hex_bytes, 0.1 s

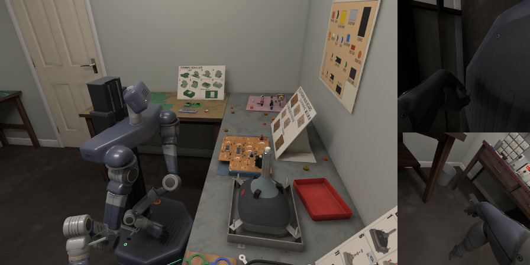R -399 810 436, 0 100 0, 14 0 -99, 96, tips 15 -12 123, 21 106 124, 4 106 125, -13 107 122, -28 104 102. L -262 1151 959, 51 71 49, -69 0 72, 0, tips 15 -37 124, 16 -59 125, 7 -44 63, -10 -41 57, -22 -41 52. Base. Camera 1443, -3 46 89, 100 6 0

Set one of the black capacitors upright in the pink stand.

800800800800800800000800800800800800800800800800800800800800800800800800800800800800FFF800800800800800800800800800800800800800800800800800800
